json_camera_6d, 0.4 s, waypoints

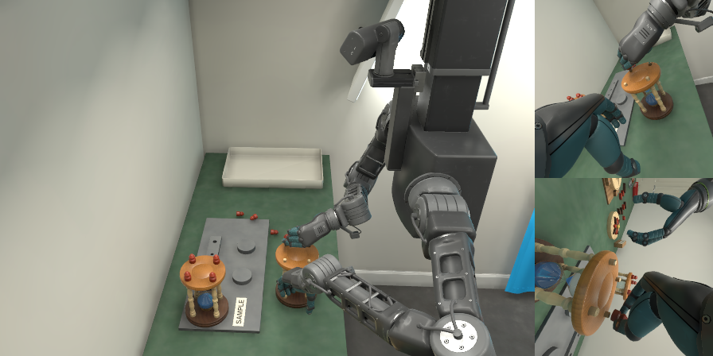R 63 181 1492, -73 14 67, -55 45 -70, 4, tips 18 33 124, 16 60 125, 6 45 63, -11 43 55. L 87 326 1321, 1 82 57, 53 48 -70, 66, tips 15 -7 124, 21 -87 126, 4 -88 125, -12 -88 122. Base. Camera 1184, -1 -83 -56
{"right": {"position": [0.063, 0.181, 1.492], "rotation": [0.400, 0.880, 0.257, -0.552, 0.455, -0.698], "gripper": 0.004, "thumb": [0.018, 0.033, 0.124], "index": [0.016, 0.060, 0.125], "middle": [0.006, 0.045, 0.063], "ring": [-0.011, 0.043, 0.055]}, "left": {"position": [0.087, 0.326, 1.321], "rotation": [0.849, -0.310, 0.429, 0.529, 0.476, -0.702], "gripper": 0.066, "thumb": [0.015, -0.007, 0.124], "index": [0.021, -0.087, 0.126], "middle": [0.004, -0.088, 0.125], "ring": [-0.012, -0.088, 0.122]}, "base": [0.000, 0.000, 0.000]}

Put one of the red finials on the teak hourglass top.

{"right": {"position": [0.063, 0.190, 1.496], "rotation": [0.403, 0.880, 0.249, -0.553, 0.452, -0.700], "gripper": 0.000, "thumb": [0.020, 0.063, 0.110], "index": [0.022, 0.029, 0.110], "middle": [0.006, 0.045, 0.063], "ring": [-0.010, 0.043, 0.056]}, "left": {"position": [0.087, 0.326, 1.321], "rotation": [0.848, -0.311, 0.430, 0.530, 0.476, -0.701], "gripper": 0.066, "thumb": [0.015, -0.006, 0.124], "index": [0.021, -0.088, 0.125], "middle": [0.004, -0.088, 0.125], "ring": [-0.012, -0.088, 0.122]}, "base": [0.000, 0.000, 0.000]}
